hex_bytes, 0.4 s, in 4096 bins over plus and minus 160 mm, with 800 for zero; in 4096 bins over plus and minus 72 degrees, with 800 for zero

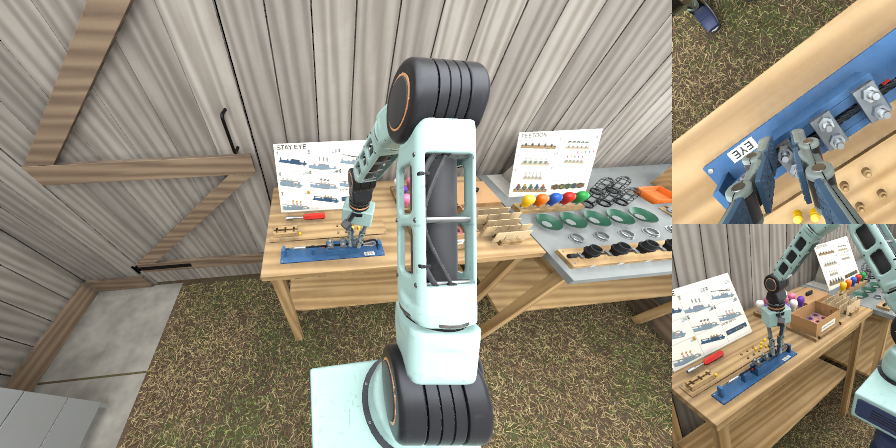R 71 645 521, 0 100 1, -96 0 27, 18. Base. Camera 725, 0 73 69, 100 0 0

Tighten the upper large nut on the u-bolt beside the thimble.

7DF7B17FA8087FF2DCDF2800800800
